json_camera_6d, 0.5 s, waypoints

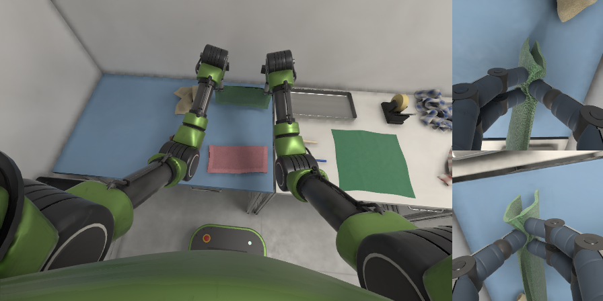R 181 -264 858, 2 34 94, -16 93 -33, 0, tips 0 -10 145, 12 5 145, -12 6 146. L -28 -284 869, 2 34 94, 6 -94 34, 0, tips 0 9 145, 12 -8 145, -12 -8 146. Base. Head 6 63. Camera 1602, 0 -45 -89
{"right": {"position": [0.181, -0.264, 0.858], "rotation": [0.987, 0.143, -0.069, -0.158, 0.929, -0.334], "gripper": 0.000, "thumb": [0.000, -0.010, 0.145], "index": [0.012, 0.005, 0.145], "middle": [-0.012, 0.006, 0.146]}, "left": {"position": [-0.028, -0.284, 0.869], "rotation": [-0.998, -0.047, 0.036, 0.056, -0.940, 0.338], "gripper": 0.000, "thumb": [0.000, 0.009, 0.145], "index": [0.012, -0.008, 0.145], "middle": [-0.012, -0.008, 0.146]}, "base": [0.000, 0.000, 0.000], "head": [0.101, 1.100]}

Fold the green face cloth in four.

{"right": {"position": [0.177, -0.194, 0.878], "rotation": [0.987, 0.145, -0.063, -0.155, 0.967, -0.202], "gripper": 0.000, "thumb": [0.000, 0.021, 0.126], "index": [0.012, -0.017, 0.133], "middle": [-0.012, -0.018, 0.132]}, "left": {"position": [-0.034, -0.215, 0.889], "rotation": [-0.998, -0.048, 0.038, 0.055, -0.978, 0.204], "gripper": 0.000, "thumb": [0.000, -0.021, 0.125], "index": [0.012, 0.015, 0.133], "middle": [-0.012, 0.017, 0.132]}, "base": [0.000, 0.000, 0.000], "head": [0.103, 1.100]}
